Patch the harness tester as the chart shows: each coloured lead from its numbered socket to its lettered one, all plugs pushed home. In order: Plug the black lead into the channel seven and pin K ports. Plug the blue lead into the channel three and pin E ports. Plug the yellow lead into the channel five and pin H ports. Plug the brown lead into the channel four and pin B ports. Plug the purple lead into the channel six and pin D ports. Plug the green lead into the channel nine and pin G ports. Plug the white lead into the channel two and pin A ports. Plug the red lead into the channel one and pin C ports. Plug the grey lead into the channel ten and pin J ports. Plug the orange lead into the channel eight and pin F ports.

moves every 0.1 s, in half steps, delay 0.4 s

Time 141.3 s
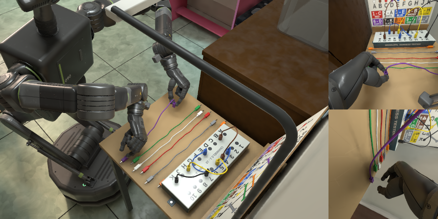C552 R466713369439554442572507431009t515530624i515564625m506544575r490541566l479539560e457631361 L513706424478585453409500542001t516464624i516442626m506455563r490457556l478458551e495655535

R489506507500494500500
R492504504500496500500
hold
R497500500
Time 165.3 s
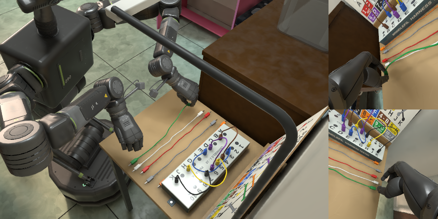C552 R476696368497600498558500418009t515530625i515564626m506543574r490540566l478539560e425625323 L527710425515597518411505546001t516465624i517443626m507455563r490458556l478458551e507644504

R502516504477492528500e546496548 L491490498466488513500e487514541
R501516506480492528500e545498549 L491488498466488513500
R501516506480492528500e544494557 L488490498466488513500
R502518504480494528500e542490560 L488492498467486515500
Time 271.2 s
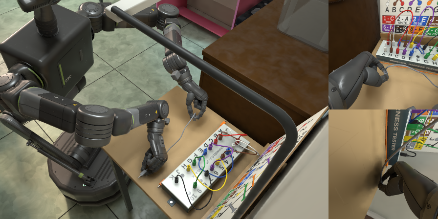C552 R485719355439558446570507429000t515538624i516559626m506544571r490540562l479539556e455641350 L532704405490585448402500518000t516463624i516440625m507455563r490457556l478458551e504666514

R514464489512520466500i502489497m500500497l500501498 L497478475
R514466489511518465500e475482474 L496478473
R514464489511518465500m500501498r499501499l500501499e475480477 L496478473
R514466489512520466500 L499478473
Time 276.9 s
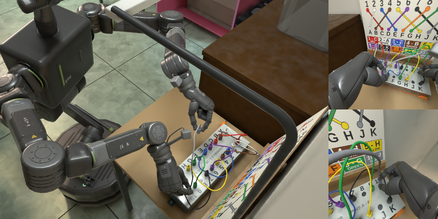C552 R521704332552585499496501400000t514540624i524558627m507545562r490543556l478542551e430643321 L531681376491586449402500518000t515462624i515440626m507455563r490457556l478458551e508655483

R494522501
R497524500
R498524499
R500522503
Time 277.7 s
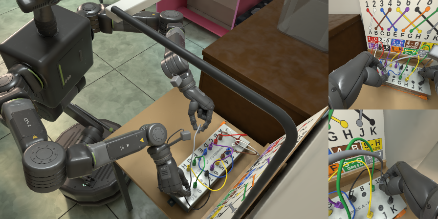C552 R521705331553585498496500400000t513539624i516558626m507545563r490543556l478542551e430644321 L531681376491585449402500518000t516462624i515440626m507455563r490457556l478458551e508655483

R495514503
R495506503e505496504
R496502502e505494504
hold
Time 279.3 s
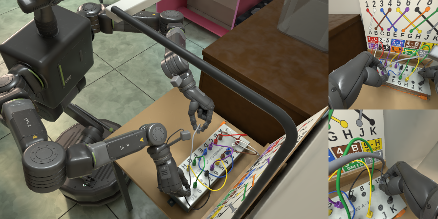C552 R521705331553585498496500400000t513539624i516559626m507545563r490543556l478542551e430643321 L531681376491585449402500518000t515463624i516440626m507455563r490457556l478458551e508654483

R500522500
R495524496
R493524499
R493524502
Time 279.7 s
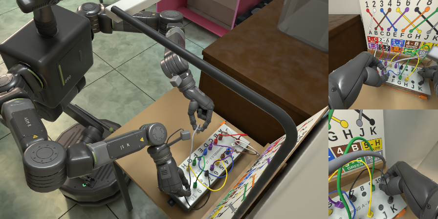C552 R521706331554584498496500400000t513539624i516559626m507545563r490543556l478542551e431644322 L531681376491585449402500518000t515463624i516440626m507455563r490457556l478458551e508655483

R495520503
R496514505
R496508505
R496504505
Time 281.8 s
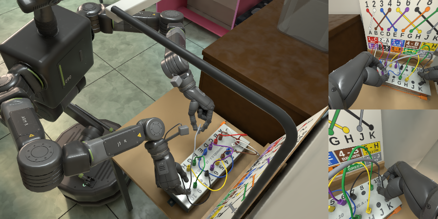C552 R518699334553585498496500400011t516528624i515564625m506544572r490540566l478540559e428639321 L531681376491586449402500518000t517463624i516441625m507455563r490457556l478458551e508654483

R417496504497468510500e419496463 L487500481500494500500
R414500505496466512500 L472500462500490500500e494494454
R414502505497466513500 L456506436500486500500e487494425
R414502505497466513500 L446504417498480499500e477492401
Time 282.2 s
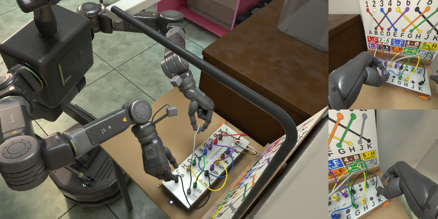C552 R508685338550586501502500400010t515529624i515563625m506544574r490540566l478539559e420632318 L531681376491585449402500518000t517463624i516441625m507455563r490457556l478458551e508654483

R414504505497466513500 L441514408500478500500e467500385
R418504506498468512500 L449518414500480500500e461502393
R434500505498474509500 L466536437500486500500
R454500506498482509500 L488558461498492499500
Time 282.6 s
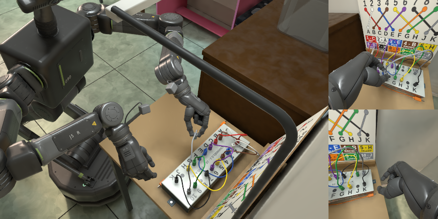C552 R491684339543590509525498403009t515530624i515563625m506544574r490540566l478539559e403632311 L527681368494585448401500511000t517463624i516441625m507455563r490457556l478458551e507653475

R478498505499490504500 L504570483t500491497i501510496
L508564494t500492498i501509497
L504546498
R499498502 L499528502e497510495
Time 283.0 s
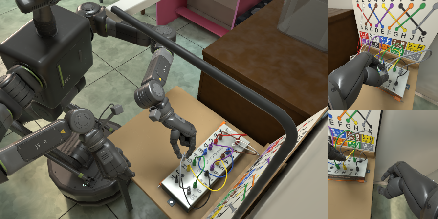C552 R474686340533593516546499411009t515530624i515563625m506544574r490540566l478539559e384636307 L517686351501586448400500498000t517463624i516441625m507455563r490457556l478458551e500654454

L497510503t500491497
hold
Lt500489496i502511496
Lt500487496i502513496
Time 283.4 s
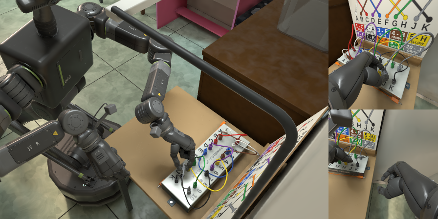C552 R472686340530594517550500413009t515530624i515563625m506544574r490540566l478539559e380638307 L518699348502585448400500497000t516463624i516441625m507455563r490457556l478458551e498662451

Lt501485495i502515495
Lt502484494i503516494
Lt502483493i503518493
L499500502t502481492i503520492
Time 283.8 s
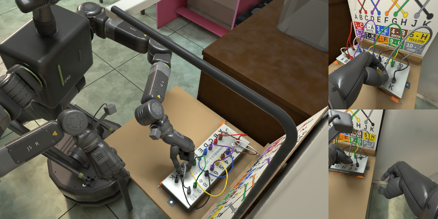C552 R471686340530594517550500413009t515530624i515563625m506544574r490540566l478539559e380638307 L517701348502585448400500497000t516463624i516441625m507455563r490457556l478458551e498662452

L499502502t501487495i502514495r500500499
L500506503t501489496i502512496
L500508503t501487495i502514495
L499508504t502484494i503516494
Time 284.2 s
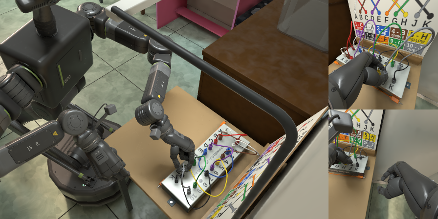C552 R471686340530594517550500413009t515530624i515563625m506544574r490540566l478539559e380638307 L517701348502585448400500497000t515462624i516441625m507455563r490457556l478458551e498662452

L499510504t502482493i503518493
L499510504t502481493i503520492
hold
hold
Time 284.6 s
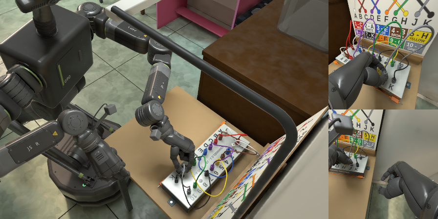C552 R471686340530594517550500413009t515530624i515563625m506544574r490540566l478539559e380638307 L518702348502585448400500497000t515462624i516441625m507455563r490457556l478458551e497662452

hold
L499508504t503478491i504522491
L497514503t503475489i505525489
L496518505
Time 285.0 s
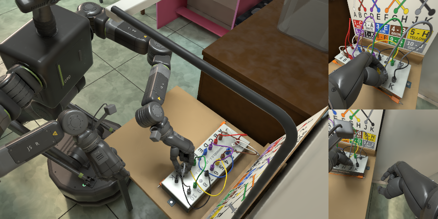C552 R471686340530594517550500413009t515530624i515563625m506544574r490540566l478539559e380638307 L517703348502585448400500497000t515462624i516441625m507455563r490457556l478458551e497663452

L499520504i503526488
L500520503t503474489
L502522501
L501522498
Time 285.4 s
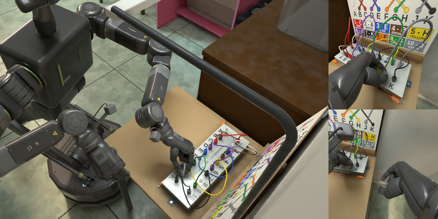C552 R471686340530594517550500413009t515530624i515563625m506544574r490540566l478539559e380638307 L517705348502585447400501497000t515462624i517441625m507455563r490457556l478458551e497664452

L498522499
L497520500
L495518503
L496512505
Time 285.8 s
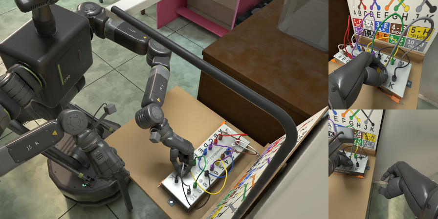C552 R471686340530594517550500413009t515530624i515563625m506544574r490540566l478539559e381638307 L517706348502585447400501497000t515462624i518441625m507455563r490457556l478458551e497665452

L499508504
L500502503
L500496503
L500494503
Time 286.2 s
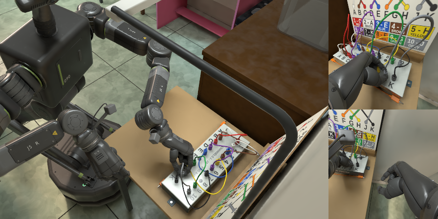C552 R471686340530594517550500413009t515530624i515563625m506544574r490540566l478539559e380638307 L517707348503585447400501497000t515461624i518441626m507455563r490457556l478458551e497666451

hold
hold
hold
Lt504483494i501518493m500500499l500500499
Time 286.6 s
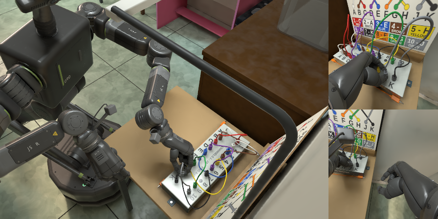C552 R471686340530594517550500413009t515530624i515563625m506544574r490540566l478539559e380638307 L517706348502585448400500497000t514461624i518441626m507455563r490457556l478458551e497665451

Lt503489497i500513496
Rt500495500i500505500 Li500512496
Rt500490500i500510500 L500498503500498500500t503494498i500508497m500501503r500501502l500501501
Rt500485500i500515500 Lt502502499i499501498m500501506r500501503l501502506
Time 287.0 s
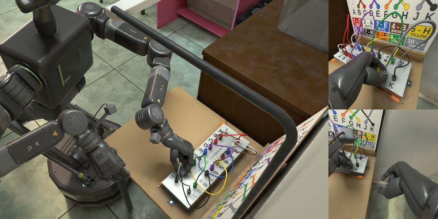C552 R471686340530594517550500413009t515530624i515563625m506544574r490540566l478539559e380638307 L517706348502585448400500497000t513461624i518441626m507455563r490457556l478458551e497665451

Rt500483500i500517500 L497498503t502507500i499497499m500502509r500502506l501503506
Rt500482500i500518500 Lt502507500i499496500m500501509r500501505l501501507
Rt500484500i500516500 L499498504499498502500t501506500i498497500m499499509
L498496506t500503500i498498500m499498506r500500502
L494478511500500500500t500501500i498498500m500499502r500500502e506484505
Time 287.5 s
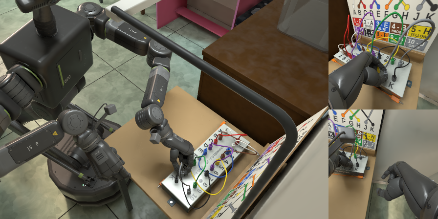C552 R471686340530594517550500413023t515521624i515573625m506544574r490540566l478539559e380638307 L517706348502585448400500496000t514463624i517440626m507456565r490458557l478460552e497665451

L488454521500502500500i498499500r500500502e513472513
L480424530i498500500m500500499r500500502e516460521
L473404540t500499500m500500498r500500502e517454524
L468410552i500501500e518458532
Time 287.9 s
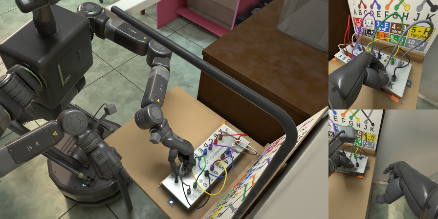C552 R471686340530594517550500413053t515501624i515593625m506544574r490540566l478539559e380638307 L517706348502585448400500496009t515470624i516437625m506456576r490459562l479461559e497665451

L469432560e520468542
L475462559i500501500
L483484553
L489496532
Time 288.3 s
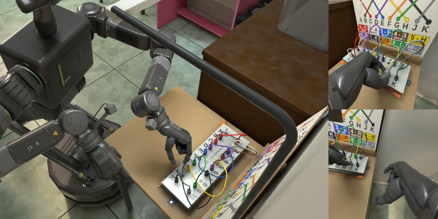C552 R471686340530594517550500413055t515499624i515594625m506544574r490540566l478539559e380638307 L514693353502585448400500496009t515470624i515435626m506456575r490459565l479461559e500658456

hold
hold
hold
R502500504 L502498504t500501500i500499500
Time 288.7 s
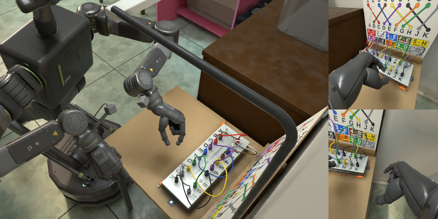C552 R471686340530594517550500413055t515499624i515594625m506544574r490540566l478539559e380638307 L509683364502585448400500496008t515470624i515436625m506456574r490459566l479461559e504654464

R512508510501504498500 L515504517500498500500t500507500i500494500
R527520517504510495500 L533514532502494501500t500512500i500488500
R549538525506518492500 L556526551502492501500t500516500i500484500
R564552532509522489500 L574534565502488501500t500518500i500482500e514516563
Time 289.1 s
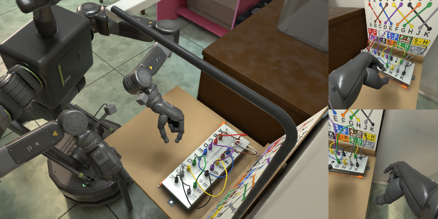C552 R471686340530594517550500413055t515499624i515594625m506544574r490540566l478539559e380638307 L508684365502585448400500497008t515470624i515437626m506456574r490459566l479461559e504654465

R573558537510524488500 L582538574502488501500t500518500i500482500e513514567
R572556535509524486500 L580538573503488503500t500515500i500486500e508514563
R557546528507520488500 L580538573503488503500e505518561
R538530520505516491500 L580534573503486503500t500504500e502516558
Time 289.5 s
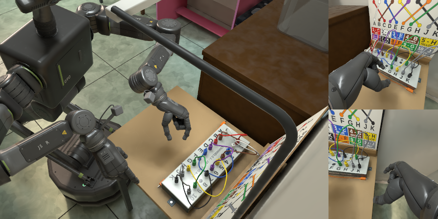C552 R477690343534592517544501410055t515499624i515594625m506544574r490540566l478539559e389637307 L515687371503586449400499493025t515481624i515425626m506456574r490459566l479461559e506656471

R517514511 L579538574504486501500e500516554
L577534570503486500500e499514548
L563530559502490501500e498512537
R499496502 L546522542502492501500
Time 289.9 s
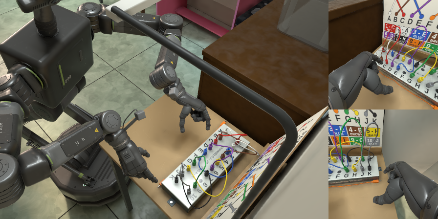C552 R492702349544588517529504404055t515499624i515594625m506544574r490540566l478539559e409640311 L532695385506587451401498485054t515500624i515406626m506456574r490459566l479461559e508659484

L525508523
hold
hold
L497498500
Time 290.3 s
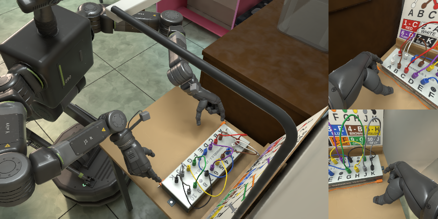C552 R494704350546587516525504403055t515499624i515594625m506544574r490540566l478539559e413641312 L548703399509588453403497476055t515501624i515406626m506456574r490459566l479461559e508662495

hold
hold
R501522496 L500508500
R502544491 L500522500
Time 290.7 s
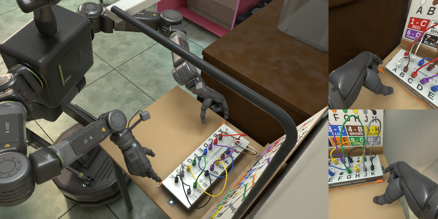C552 R494704350546587516526504403055t515499624i515594625m506544574r490540566l478539559e413641313 L551704402510588454403497474055t515501624i515406626m506456574r490459566l479461559e507662496

R502558491 L501538498
R501552496 L503546497
R500542500e509520502 L503540497
R499530502e509510502 L501532498
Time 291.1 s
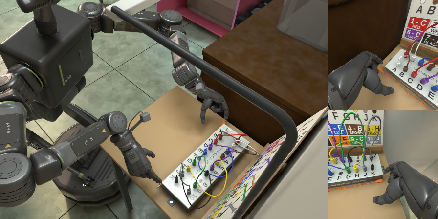C552 R495707350546587516526504403055t515499624i515594625m506544574r490540566l478539559e413642313 L551705402510588454403497474055t515501624i515406626m506456574r490459566l479461559e507663496

R499514502501500498500 L500522500r500501500
R497508503 L499520502e500506497
R494500508 L497514500
R490498512 L496510502
